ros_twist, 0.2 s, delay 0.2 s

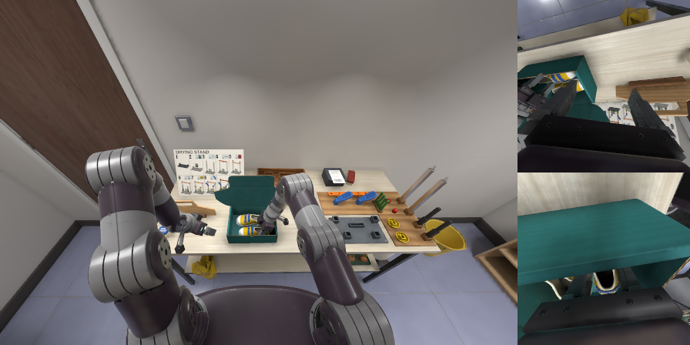R 471 -4 32, -10 36 -93, -99 -10 7, 44. L 404 246 190, 34 -14 -93, 37 93 -1, 94. Base. Camera 42 2 898, 71 0 -71, 0 -100 0

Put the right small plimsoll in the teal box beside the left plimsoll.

right_twist: {linear: {x: 0.000, y: 0.000, z: 0.000}, angular: {x: 0.00, y: 0.00, z: 0.00}}
right_gripper: {position: 0.030}
left_twist: {linear: {x: 0.000, y: 0.000, z: 0.000}, angular: {x: 0.00, y: 0.00, z: 0.00}}
left_gripper: {position: 0.094}
cmd_vel: {linear: {x: 0.000, y: 0.000}, angular: {z: 0.00}}
